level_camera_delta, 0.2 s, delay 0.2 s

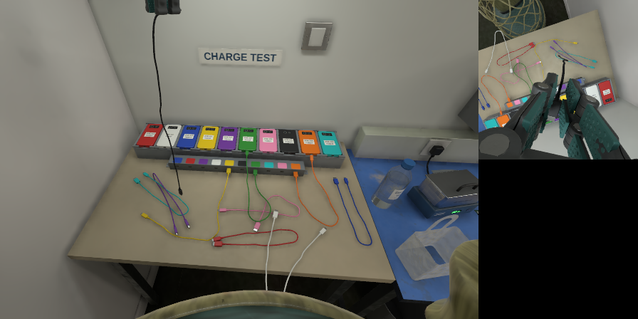R -143 96 515, -9 99 -11, -77 0 63, 14. Base. Camera 1495, 0 70 71, 100 0 0

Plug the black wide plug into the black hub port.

R500500500500500500493
